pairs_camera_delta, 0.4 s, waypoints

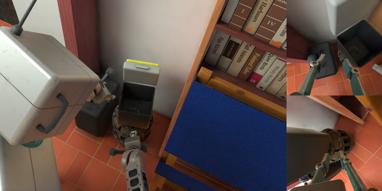R -36 187 1605, 0 -22 98, 22 95 22, 30. L -153 -19 1538, 18 4 98, 58 80 -13, 58. Camera 1832, 8 -46 -88

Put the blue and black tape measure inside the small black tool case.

R: position x=+13 y=+66 z=-53 rotation rx=+2.6 ry=-1.0 rz=+0.3 | L: position x=-67 y=-10 z=+58 rotation rx=-1.2 ry=-6.4 rz=-17.6
